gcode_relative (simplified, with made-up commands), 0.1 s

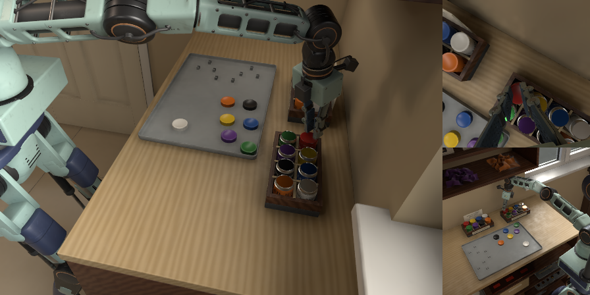R 783 82 100, 18 14 -97, 65 -76 1, 19. Base. Camera 613 -589 637, -7 72 -69, 99 12 3

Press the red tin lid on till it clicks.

G91 G1 X0.1 Y-0.1 Z0.3 A0.0 B0.0 C0.0 S0.0
